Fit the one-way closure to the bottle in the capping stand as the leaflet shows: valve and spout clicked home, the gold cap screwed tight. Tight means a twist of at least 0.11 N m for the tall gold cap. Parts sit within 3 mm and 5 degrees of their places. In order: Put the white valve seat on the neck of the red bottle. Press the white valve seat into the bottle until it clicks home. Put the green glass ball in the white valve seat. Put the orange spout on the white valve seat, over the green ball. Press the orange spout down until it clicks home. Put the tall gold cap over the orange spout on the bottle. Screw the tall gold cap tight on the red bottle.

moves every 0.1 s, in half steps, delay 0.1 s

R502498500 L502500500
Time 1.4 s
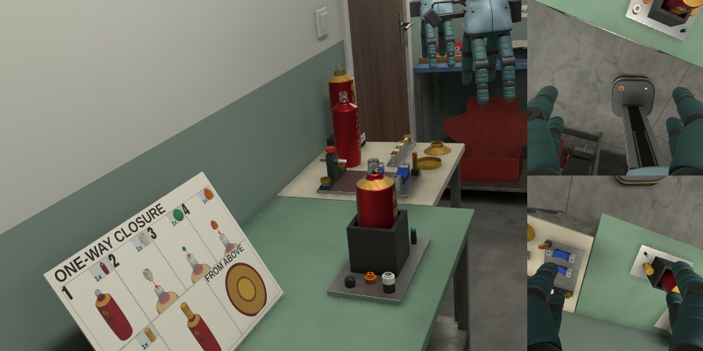C521 R588572582500600500488500401112t519434631i519566631m481566631r481434631e659533605 L582565483500600500512500599112t519566631i519434631m481434631r481566631e644527441

B503502498
B511507493
B522514486
B532520479
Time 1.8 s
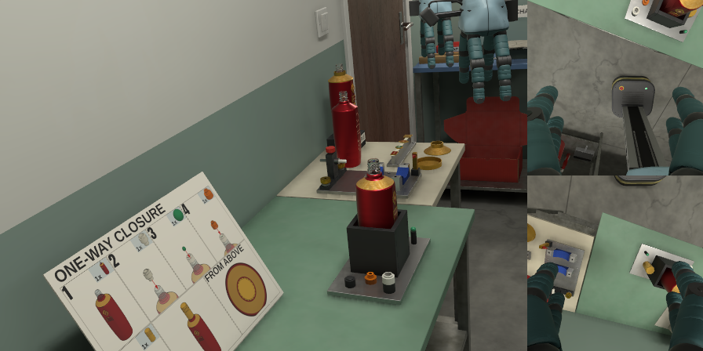C521 R587571582500600500486500401112t519434631i519566631m481566631r481434631e658533605 L579564484500600500513500599112t519566631i519434631m481434631r481566631e641527441

L491504493 B540526474
R495502494 B547529471
B550531468
B551531467
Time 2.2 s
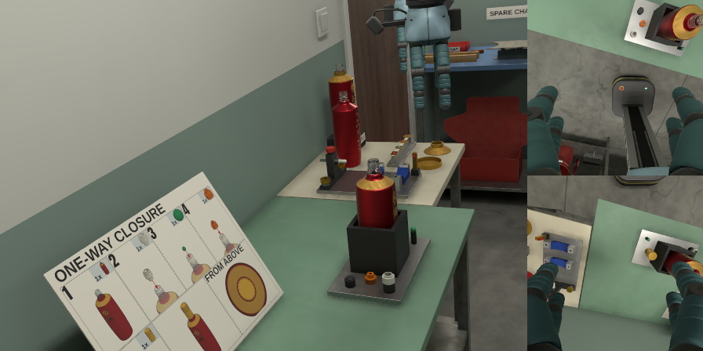C521 R574572583500600500480500402112t519434631i519566631m481566631r481434631e647533600 L560565485500600500520500598112t519566631i519434631m481434631r481566631e619527439

B549531468
B544528472
B537524476
B529518482
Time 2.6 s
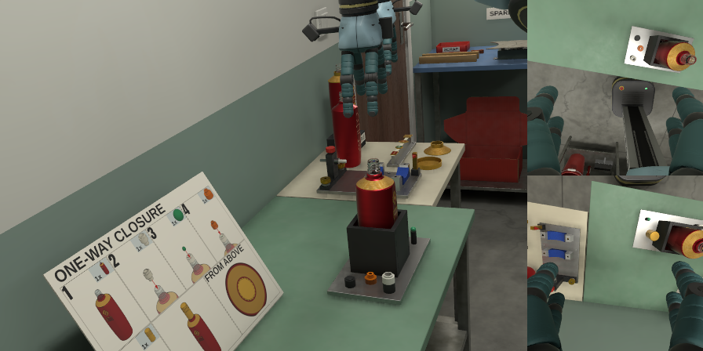C521 R557572585500600500470500405112t519434631i519566631m481566631r481434631e634533596 L533565490500600500530500595112t519566631i519434631m481434631r481566631e590527437

B519512488
L510496503
hold
hold
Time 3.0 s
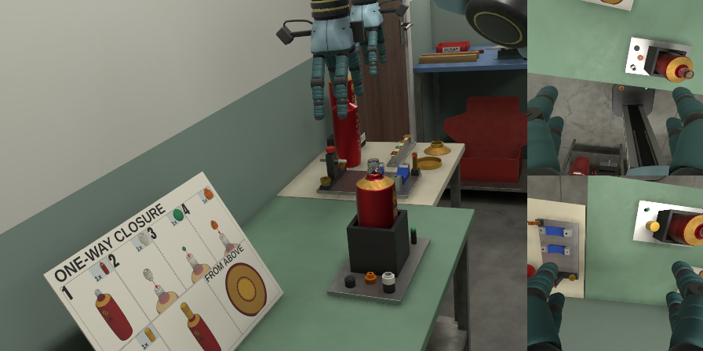C521 R552572587500600500467500406112t519434631i519566631m481566631r481434631e628533595 L525565492500600500533500594112t519566631i519434631m481434631r481566631e578527437

hold
hold
hold
hold
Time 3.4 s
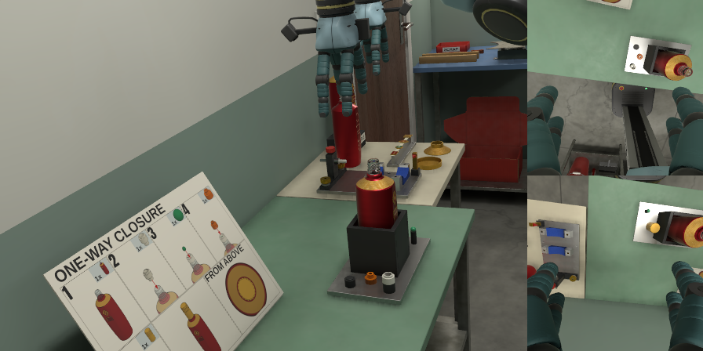C521 R553571587500600500467500405112t519434631i519566631m481566631r481434631e628533595 L527564492500600500533500595112t519566631i519434631m481434631r481566631e578527438

hold
hold
R509518489500490500500t500512500i500488500m500488500r500512500 L506516501500490500500t500488500i500512500m500512500r500488500
R510540481500480500500 L506540503500478500500e489512491
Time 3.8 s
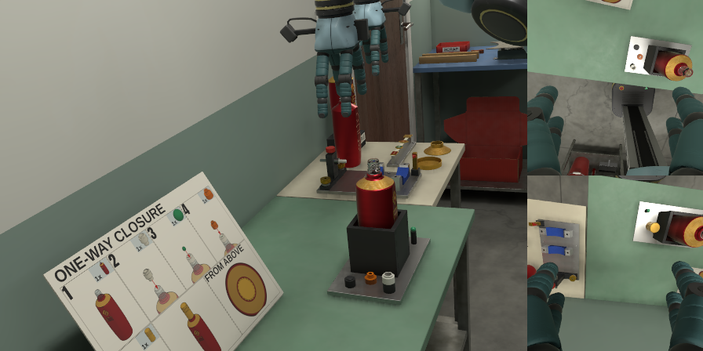C521 R553572587500600500468500405112t519435631i519565631m481565631r481435631e628533595 L526565492500600500532500595112t519566631i519434631m481434631r481566631e578527438

R517570468500466500500t500511500i500489500m500489500r500511500 L509568505500462500500t500489500i500511500m500511500r500489500e484520481
R522588458500456500500t500510499i500490499m500490499r500510499 L513588509500450500500t500489499i500510499m500510499r500489499e479528474
R527602449500448500500t500511500i500490500m500490500r500510500 L515602509500440500500t500489500i500511500m500511500r500489500e475532474
R527608447500444500500t500511500i500489500m500489500r500511500 L519608510500436500500t500489500i500511500m500511500r500489500e472538477
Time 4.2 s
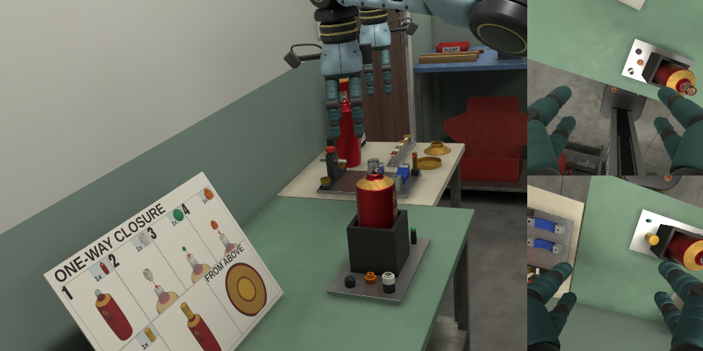C521 R556584581500600501488501401083t519451631i519550631m481550631r481450631e630535599 L527577493500600500509500600083t519549631i519449631m481449631r481550631e576530435

R527612447498444500500t500512500i500489500m500489500r500511500 L519612512500434500500t500488500i500512500m500512500r500488500e474538480
R525612447498444500500t500511500i500489500m500489500r500511500 L521612512500434500500t500488500i500511500m500511500r500489500e470544485
R525610447498444500500t500512500i500489500m500489500r500511500 L521612512502434502500t500489500i500511500m500511500r500489500
R525610445500444500500t500512500i500488500m500488500r500512500 L521612512502436502500t500495500i500510500m500510500r500490500e476538496
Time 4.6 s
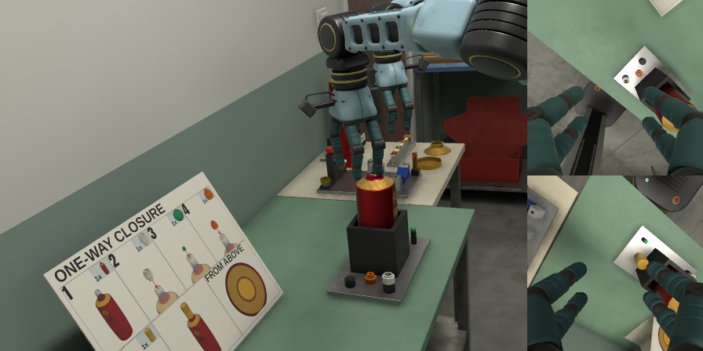C521 R560604572500600500522500403056t519465631i519538631m481538631r481462631e630540603 L531597495500600499470501595055t519534631i519463631m481463631r481537631e572536431

R525610445500444500500t500511500i500488500m500488500r500512500 L523612512500436500500t500496500i500505500m500505500r500495500e476538502
R523610446498444500500t500506500i500489500m500489500r500511500 L525612514500434500500t500498500e471546507
R521612448498444500500t500503500i500494500m500494500r500506500 L525612514500434500500t500490498i500513497m500513497r500487497e471548511
R519612450498444500500t500504499i500494498m500494498r500506498 L525612514502434500500t500499500i500502500m500502500r500498500e473546515
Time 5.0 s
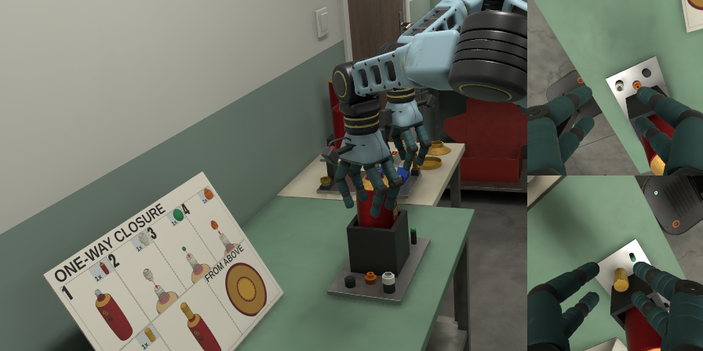C521 R564624563500600500554500416032t519477631i519525632m481525632r481475632e625545604 L534617498500600499435501576043t519529631i519469631m481469631r481531631e567543431

R516610458500454500500t500501500i500498500m500498500r500502500 L525610514502434500500e473552517
R513604467500466500500i500499500m500499500r500501500 L525608514502438500500i500496501e476550520
R510586479 L521604512500450502500t500502500m500498500e476554522
R507566489498492502500 L515596509500468502500e478558520
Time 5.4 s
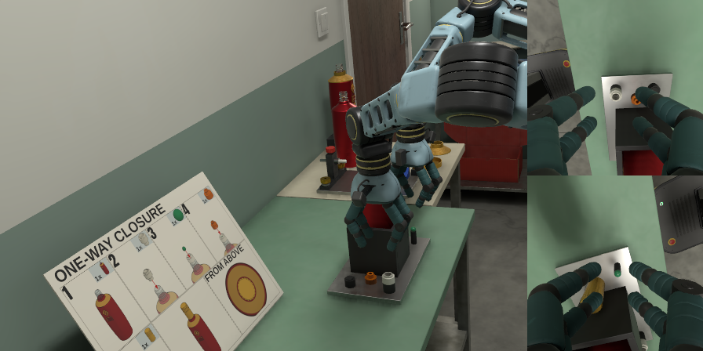C521 R566643555501600501574500433027t519478631i519522631m481522631r481478631e618553601 L538637501501600500411501546040t519528631i519472631m481472631r481528631e563551433

R504538496 L511580505500484502500e483550514
L506562503
R502504500 L504536500
hold
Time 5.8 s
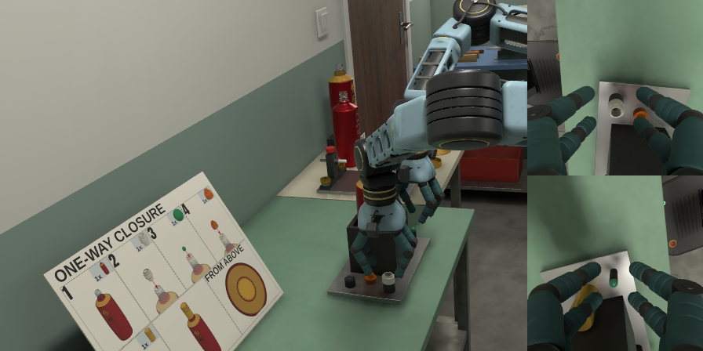C521 R566650554500600500576500435028t519478631i519522631m481522631r481478631e615557600 L540650502500600499407500536041t519529631i519471631m481471631r481529631e560560436

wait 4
R502498500
L504498500
R504498500
hold
hold
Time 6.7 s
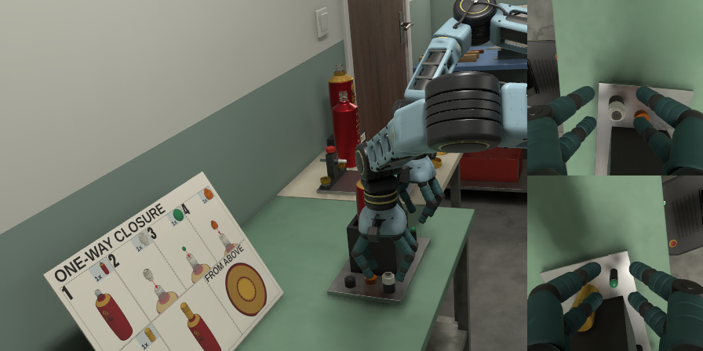C521 R567650555500600500576500434028t519478631i519522631m481522631r481478631e615557600 L540652502500600500407500536041t519529631i519471631m481471631r481529631e559561437

R502498500
hold
L500504502
L501516506
L501524506
L500528504
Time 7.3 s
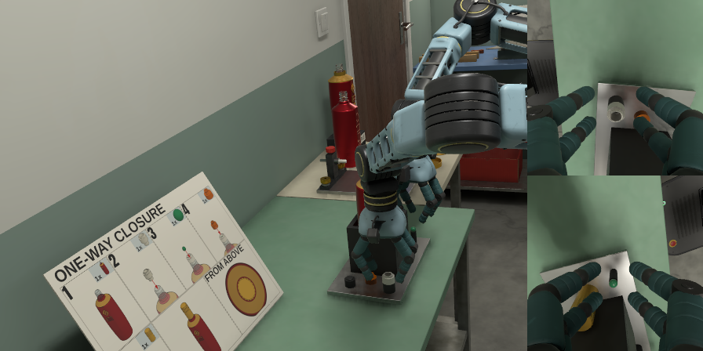C521 R567650555500600500576500434028t519478631i519522631m481522631r481478631e615557600 L540654502500600500407500536041t519529631i519471631m481471631r481529631e559561437

L500526502
L502526500
L502518500
L502510500
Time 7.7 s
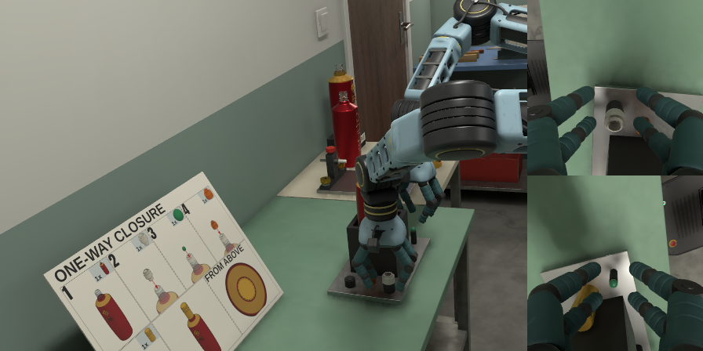C521 R567650555500600500576500434028t519478631i519522631m481522631r481478631e615557600 L540658503500600500407500536041t519529631i519471631m481471631r481529631e558564439

hold
hold
hold
Lt500488500i500512500m500512500r500488500
hold
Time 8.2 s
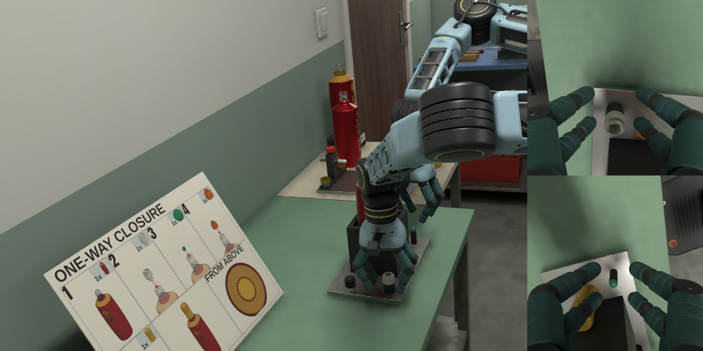C521 R567650555500600500576500434028t519478631i519522631m481522631r481478631e615557600 L540659503500600500407500536040t519528631i519472631m481472631r481528631e558565440

Lt500494500i500505500m500505500r500495500
Lt500494498i500511497m500510497r500489497
Lt500486495i500522491m500522492r500478491
Lt500479490i500532483m500532483r500467482
